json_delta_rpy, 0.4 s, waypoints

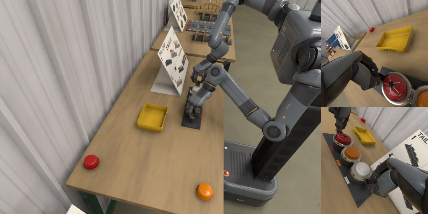R 469 -49 83, 0 1 -100, 88 47 0, 17, tips 19 29 123, 25 62 124, 6 64 125, -14 43 57. L 471 219 80, 0 1 -100, -58 -82 0, 18, tips 17 -29 123, 25 -64 124, 6 -64 124, -13 -41 59. Base. Camera 487 961 767, 15 -72 -68, -97 -23 3

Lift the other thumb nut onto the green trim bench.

{"right": {"position": {"x": -1.4, "y": -1.5, "z": 12.2}, "rotation": {"roll": 0.0, "pitch": 0.0, "yaw": 0.5}, "grip": 0.03, "thumb": {"thumb_x": 0.4, "thumb_y": 10.7, "thumb_z": -2.9}, "index": {"index_x": 0.0, "index_y": -4.1, "index_z": -1.1}, "middle": {"middle_x": 0.0, "middle_y": -9.8, "middle_z": -3.9}, "ring": {"ring_x": 0.1, "ring_y": 0.1, "ring_z": 0.0}}, "left": {"position": {"x": -0.7, "y": 0.6, "z": 11.2}, "rotation": {"roll": 0.0, "pitch": 0.0, "yaw": -0.5}, "grip": 0.03, "thumb": {"thumb_x": 1.0, "thumb_y": -11.7, "thumb_z": -2.9}, "index": {"index_x": -1.0, "index_y": 6.6, "index_z": -1.8}, "middle": {"middle_x": 0.0, "middle_y": 4.8, "middle_z": -2.3}, "ring": {"ring_x": 0.0, "ring_y": -0.8, "ring_z": -1.2}}}
